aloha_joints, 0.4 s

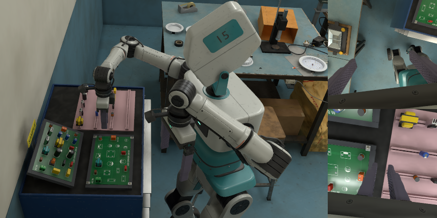R joints 98 54 -87 108 -82 98 77, 436 -250 52, 1 0 -100, -38 -93 0, 25. L joints 151 44 -110 88 -47 115 -134, 364 259 321, 0 0 -100, 0 -100 0, 128. Torso joints 377. Base. Camera 763 950 1202, -34 -68 -65, -91 40 7
[2.640, 0.763, -1.924, 1.538, -0.814, 2.005, -2.331, 1.00, 1.716, 0.943, -1.514, 1.883, -1.439, 1.706, 1.340, 0.20, 0.377, 0.000, 0.000, 0.000]

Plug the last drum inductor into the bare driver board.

[2.639, 0.763, -1.925, 1.538, -0.816, 2.005, -2.332, 1.00, 1.709, 1.237, -1.485, 2.055, -1.429, 1.741, 1.221, 0.20, 0.377, 0.000, 0.000, 0.000]
